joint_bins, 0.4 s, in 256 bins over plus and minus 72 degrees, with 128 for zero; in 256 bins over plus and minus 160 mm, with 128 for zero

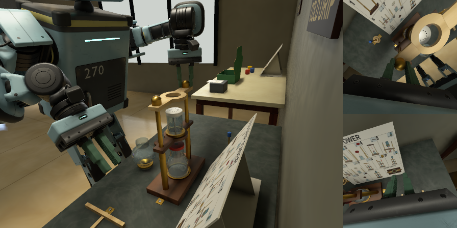R joints 57 74 -48 130 -136 69 57, 473 -344 281, 64 0 -77, 0 -100 0, 18. L joints 116 20 -94 96 -80 88 19, 456 50 351, 0 -1 -100, -83 -56 1, 28. Torso joints 483. Base. Camera 760 -548 519, -49 78 -39, 86 50 -7

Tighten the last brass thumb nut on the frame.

128 128 128 128 128 128 128 41 126 128 131 128 126 130 55 41 128 128 128 128
